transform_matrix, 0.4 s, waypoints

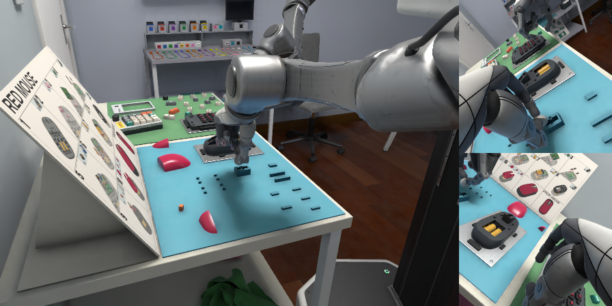R 475 -173 59, 11 13 -99, 85 50 16, 20, tips 16 26 122, 17 76 123, 7 47 80, -11 43 71. L 483 89 47, -1 -9 -100, -35 93 -8, 0, tips 18 -41 122, 19 -60 124, 7 -47 72, -10 -45 64. Base. Camera 495 720 363, 1 -90 -44, -100 -1 0
right matrix: -0.516 0.850 0.110 0.475 0.855 0.503 0.127 -0.173 0.053 0.160 -0.986 0.059; gripper: 0.020; thumb: 0.016 0.026 0.122; index: 0.017 0.076 0.123; middle: 0.007 0.047 0.080; ring: -0.011 0.043 0.071
left matrix: -0.937 -0.349 -0.014 0.483 -0.347 0.934 -0.088 0.089 0.044 -0.077 -0.996 0.047; gripper: 0.000; thumb: 0.018 -0.041 0.122; index: 0.019 -0.060 0.124; middle: 0.007 -0.047 0.072; ring: -0.010 -0.045 0.064
base: 0.000 0.000 0.000

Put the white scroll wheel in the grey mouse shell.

right matrix: -0.516 0.850 0.110 0.475 0.855 0.502 0.128 -0.173 0.054 0.160 -0.986 0.059; thumb: 0.015 0.025 0.122; index: 0.017 0.076 0.124; middle: 0.006 0.047 0.081
left matrix: -0.939 -0.342 -0.024 0.514 -0.339 0.937 -0.091 0.019 0.053 -0.078 -0.996 0.077; thumb: 0.018 -0.046 0.120; index: 0.019 -0.056 0.122
